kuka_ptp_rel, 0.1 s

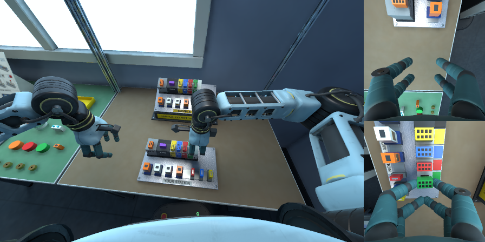R joints 87 38 -89 127 -93 91 -81, 342 -78 112, 0 0 -100, 99 -17 0, 21, tips 18 -18 130, 19 20 131, -19 4 126, -19 -6 126. L joints 90 74 -82 136 -84 96 -128, 343 241 160, 0 0 -100, -99 16 0, 42, tips 19 29 131, 19 -29 131, -19 -28 131, -19 29 131. Torso joints 655. Base. Camera 128 -5 549, 62 -5 -78, -7 -100 0

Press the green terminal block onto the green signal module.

R: GRIP(6.4)
L: GRIP(42.3)
